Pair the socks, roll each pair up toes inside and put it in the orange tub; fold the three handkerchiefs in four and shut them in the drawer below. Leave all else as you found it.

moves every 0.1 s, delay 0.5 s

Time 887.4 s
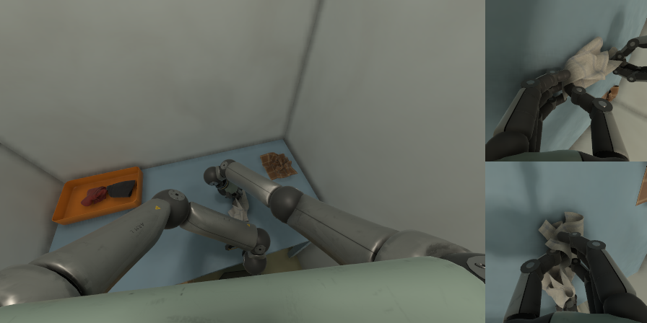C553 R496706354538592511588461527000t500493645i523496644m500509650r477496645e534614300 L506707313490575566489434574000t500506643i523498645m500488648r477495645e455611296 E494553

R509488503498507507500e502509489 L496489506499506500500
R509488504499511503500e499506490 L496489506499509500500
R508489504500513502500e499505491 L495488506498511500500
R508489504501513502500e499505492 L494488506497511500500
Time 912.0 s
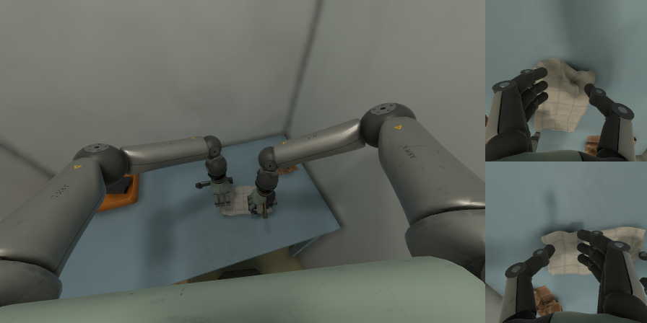C553 R523685330500600499400500495036t500472645i523526646m500526646r477526646e582568326 L479686344500600500485500599059t500539645i523463646m500462646r477462647e422583310 E494553

hold
hold
R500500499501500500500t500498500i500502500m500503500r500502500 L500500501501502500500t500502500i500498500m500498500r500498500
Rt500494500i500506500m500506500r500506500 L501499503502506500500
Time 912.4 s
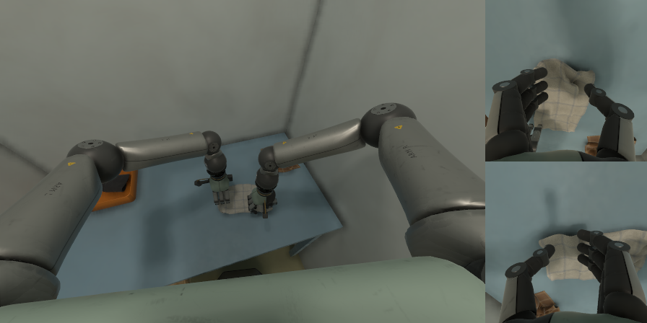C553 R523685330500600499400500495036t500472645i523526646m500526646r477526646e582569326 L479682344500600500485500599059t500539645i523463646m500462646r477462647e420581310 E494553

R499499499t500491500i500509500m500509500r500509500 L501498505502510499500r500499500
R499499499501500500500t500489500i500511500m500511500r500511500 L502497506502512498500
R499499499t500491500 L502497507503513498500
R499499499501500500500 L503498508503515498500
R498499499 L503498508503515498500
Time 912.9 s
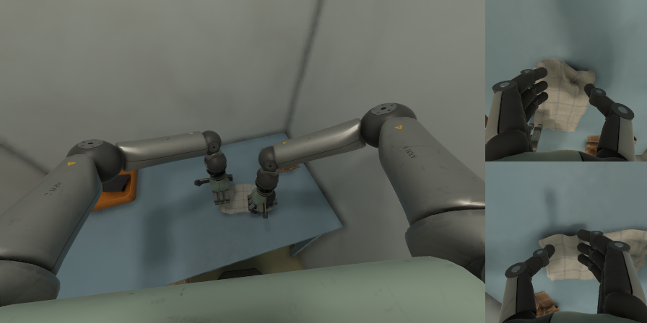C553 R523685330500600500400500495036t500472645i523526646m500526646r477526646e582569326 L479682345500600500486500599059t500539645i523462646m500462646r477462647e421581311 E494553

R497499499501500501500 L504497508503515498500
R497499500i500501500 L504498507503515498500
R498499499501500500500 L504499506503515498500
R497500499502500500500 L505499506504515498500
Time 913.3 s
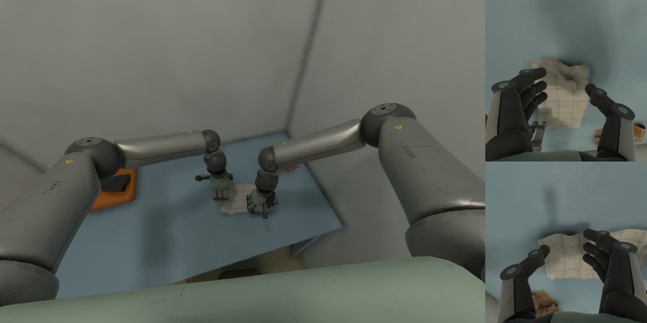C553 R522685330500600501400500495056t500463645i523536647m500537646r477537647e582569326 L480681348503600504503496600062t500541645i523461646m500461646r477461647e420580311 E494553

R496500499 L505498506504515498500
R496499499501500500500 L505498505503515498500
R496499499501500500500 L505499505503515498500
R496499499501500500500 L506499504503515498500
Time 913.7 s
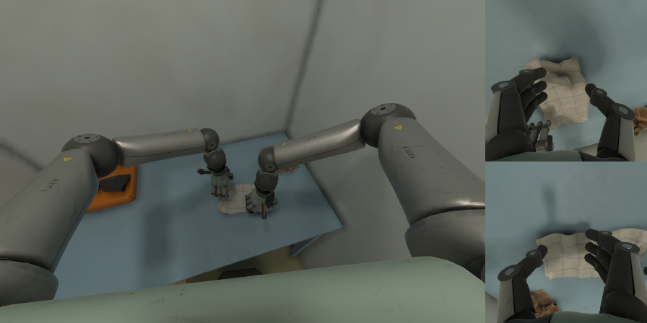C553 R521685330499600502400499495061t500460645i523538646m500539646r477538646e582569326 L481681352507600507526492596062t500541645i523461646m500461646r477461647e420578312 E494553

R496499499501500500500 L506499503503515498500
R496499499501500500500 L507499503503515498500
R496500499501500501500 L507499503503515498500
R495500499501500501500 L507499502504515498500
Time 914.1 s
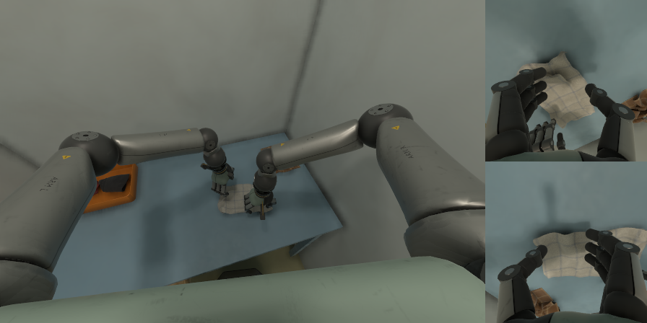C553 R520685330499600504400499495061t500460645i523539646m500539646r477539646e581569327 L484680355511599509545487588062t500541645i523461646m500461646r477461647e420576312 E494553

R495499499501500500500 L507499501503515498500
R494499499501500500500 L508499501501515500500
R493499498 L509499501499514503500
R491499498501500501500 L511501500498514505500
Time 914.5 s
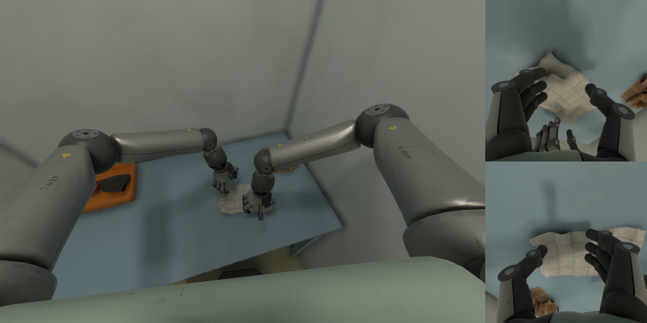C553 R518685330499600505400499495061t500460645i523539646m500539646r477539646e579570327 L486680357516598510564482575062t500541645i523461646m500461646r477461647e420575312 E494553

R489500498 L513501501498514506500
R487500498501500501500 L514502501497514506500
R486500498 L515503500497514506500
R486500497 L513504500497513506500
